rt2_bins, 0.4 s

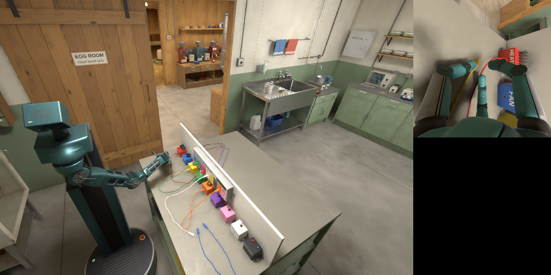R -250 543 901, -61 55 -57, 37 84 41, 27, tips 0 -22 153, 19 11 152, -19 11 153. Base. Camera 957 203 1943, -71 42 -56, 49 87 3

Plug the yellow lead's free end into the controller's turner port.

0 119 133 117 128 128 128 208 128 128 128 128 128 128 128 128 128 128 128 128
